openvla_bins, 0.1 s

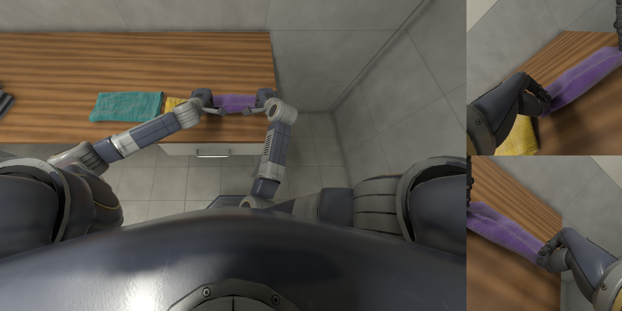R 108 -216 711, -9 9 99, -7 -99 9, 1, tips 17 36 125, 22 51 126, 4 53 125, -12 47 121, -28 49 109. L -100 -215 711, 9 10 99, -7 99 -9, 0, tips 16 -38 125, 22 -53 126, 4 -54 126, -13 -47 122, -28 -49 109. Base. Head 0 69. Camera 1446, 0 -36 -93

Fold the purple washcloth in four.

127 135 130 128 128 128 0 128 128 128 128 128 128 128 128 128 128 128 128 128 128 128 128 136 130 131 129 128 0 128 128 128 128 128 128 128 128 128 128 128 128 128 128 128 128 128 128 128 128
